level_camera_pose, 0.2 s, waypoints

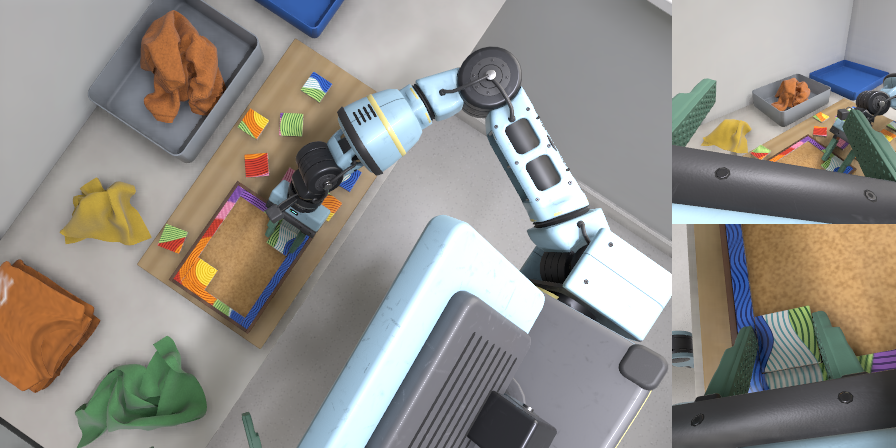R -105 949 30, -39 72 -58, -83 0 56, 49. L -168 594 -236, -29 7 95, 93 25 27, 110. Base. Camera 993, 1 100 6, 100 -1 0
R474737258461572442417500556049 L458648191471507595593525527110 B500500500

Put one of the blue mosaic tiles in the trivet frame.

R474737258461572443418500557060
